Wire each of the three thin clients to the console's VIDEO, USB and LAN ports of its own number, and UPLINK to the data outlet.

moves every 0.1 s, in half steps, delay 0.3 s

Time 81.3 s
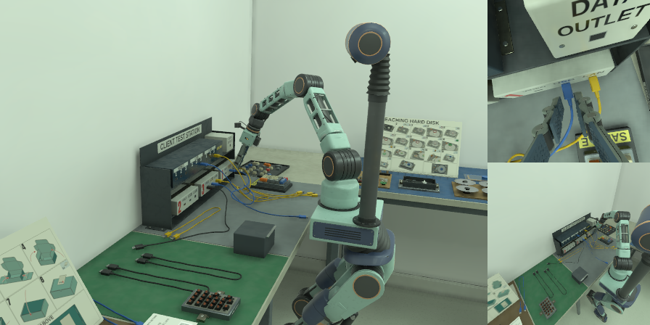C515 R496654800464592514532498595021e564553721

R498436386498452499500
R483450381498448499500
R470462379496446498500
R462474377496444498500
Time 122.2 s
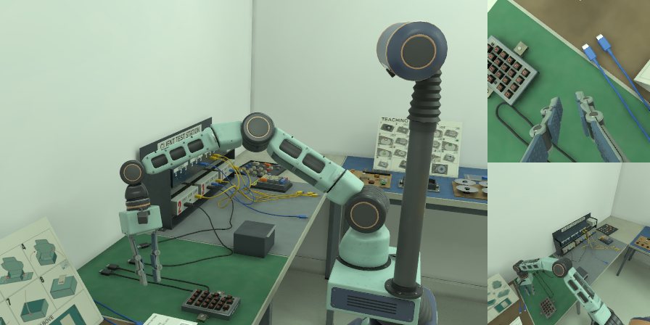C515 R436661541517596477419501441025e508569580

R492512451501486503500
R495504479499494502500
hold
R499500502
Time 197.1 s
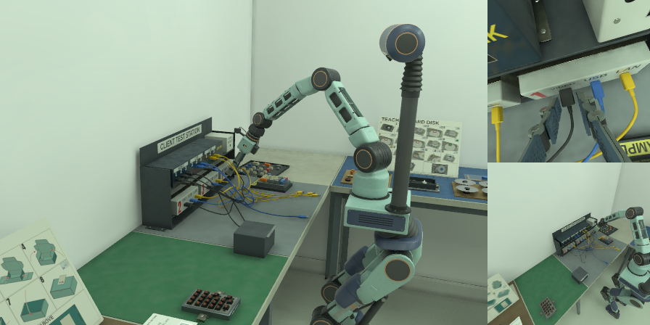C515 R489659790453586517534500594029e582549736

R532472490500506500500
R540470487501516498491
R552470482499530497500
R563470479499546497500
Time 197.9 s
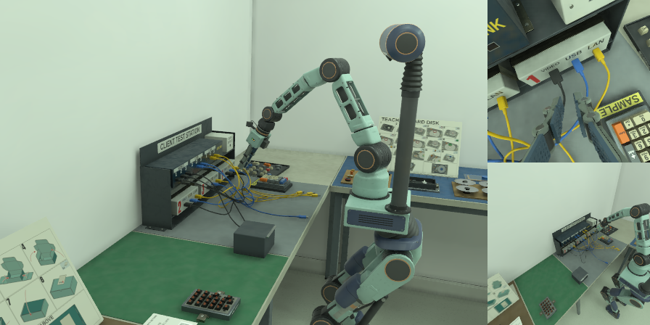C515 R504649785460587529558500581020e587538721

R567498483497566496500
R566502485497566496500
R565506484497566496500
R563508483497564496500
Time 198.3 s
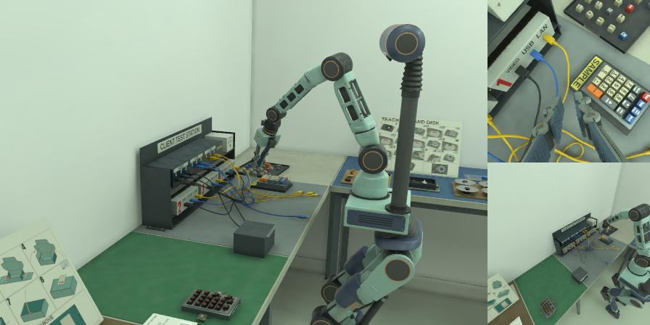C515 R519647780478588541589501546020e585533702

R562510485496564498500
R560510484496564498500
R558512483496564498500
R558514483498564499500
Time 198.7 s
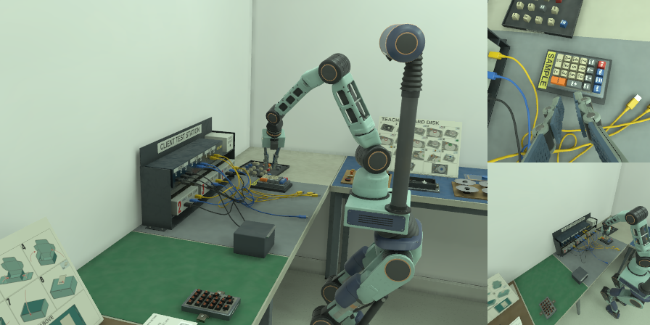C515 R533648777500590544600501500020e581534692

R563516483497564501500
R562518480497564501500e468520492
R564520481497564501500e468522497
R562522480497564501500
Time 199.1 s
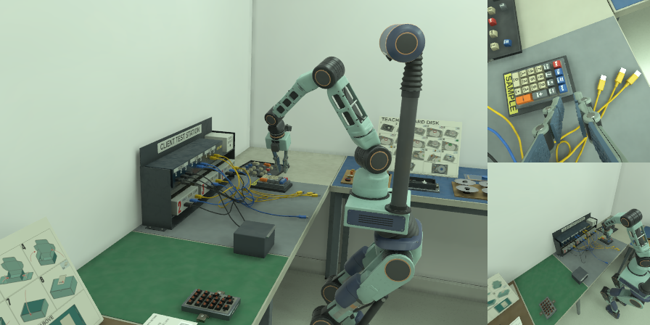C515 R546651773519591538589501453020e575537687

R568524481497564501500
R569528479496562503500
R569532479498558504500
R566532482499552502500
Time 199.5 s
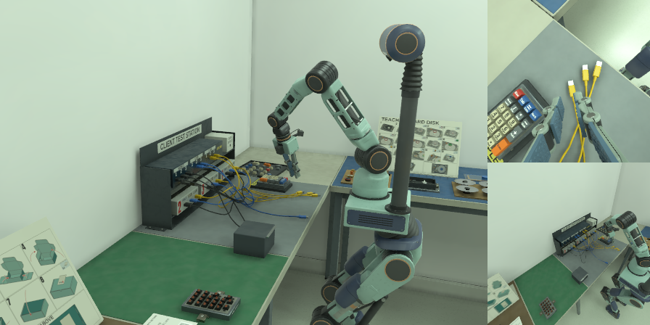C515 R560655769533592523557501418020e569541686

R550530485500538500500
R532524490500522500500
R516512495
R505504498500502500500
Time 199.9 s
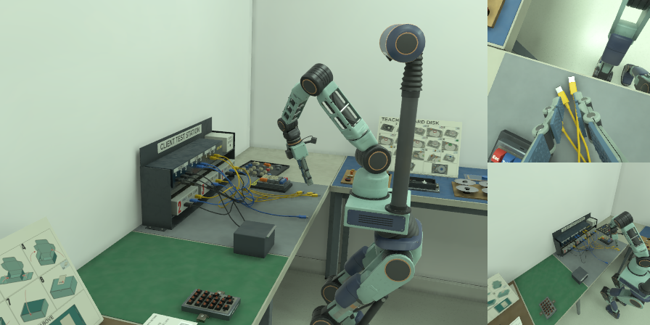C515 R575662765537593507518500402020e565544691

hold
hold
R510512503
R522526505
R529534504
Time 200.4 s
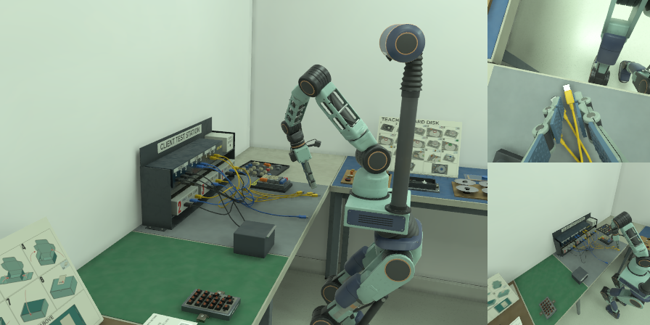C515 R578665764537593505512500401020e564545692

R529536506500498500500
R516534504
R502528501
R486516497
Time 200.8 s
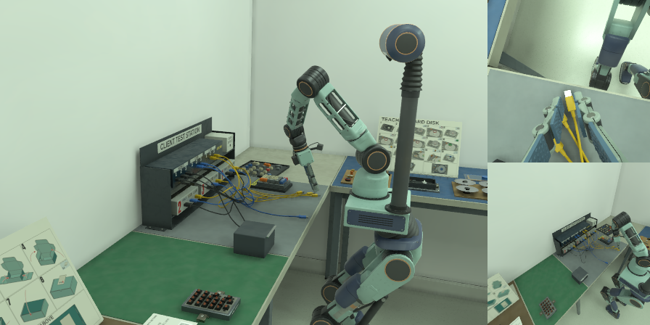C515 R582669765537593505512500401020e562547695

R474506498
R472502497
R477504497
R486504497499500502500
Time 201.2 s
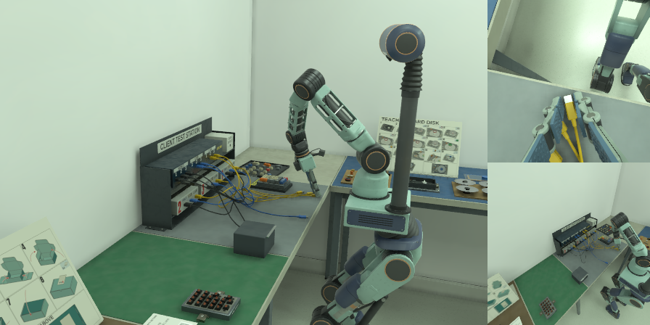C515 R583675765538593505513500401020e559550698

hold
hold
hold
R491504495
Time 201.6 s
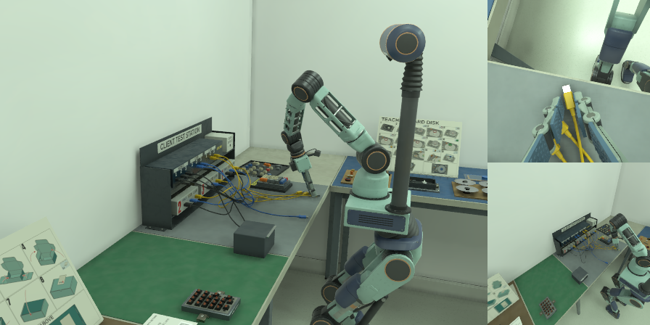C515 R579676764538592505512501401020e558551697

R489502494499498502500
R491504495
hold
hold
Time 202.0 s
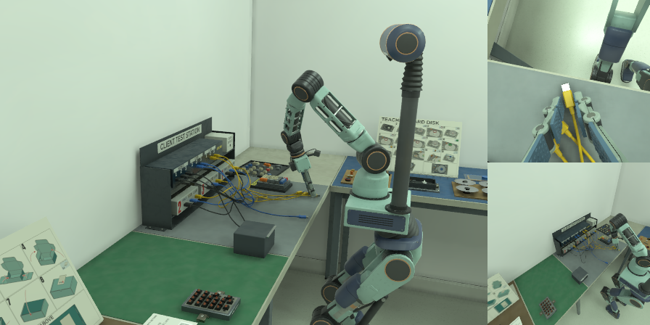C515 R578676764537593505512501401020e558551696

R496502498498498499490
R496502498500498500490
R498504499499500502481
hold
hold
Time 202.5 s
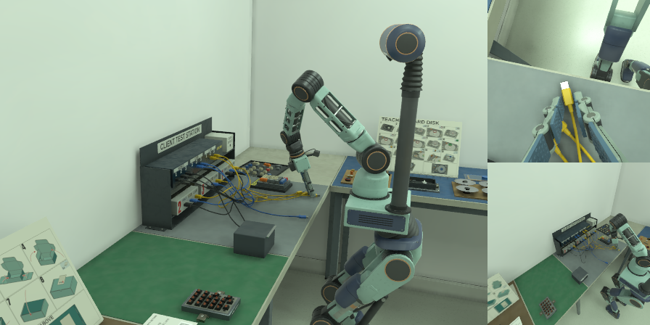C515 R577676764538593505513500401019e558551696

hold
hold
hold
R500488500
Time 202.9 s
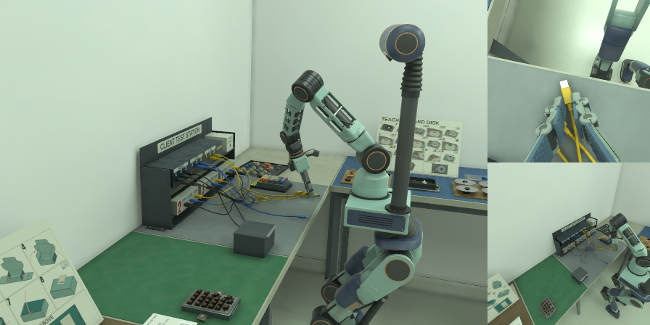C515 R577676764537593505513500401013e558551696

R497470501500496500500
R493450505500488500500
R487438511500478500500
R476430519500462500500
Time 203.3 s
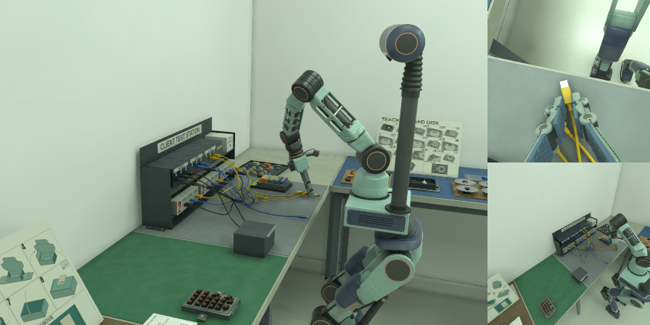C515 R577675764537593505513500401013e558550696

R464424526499448497500
R454428532501440498500
R449438537500438500500
R446448539500436500500
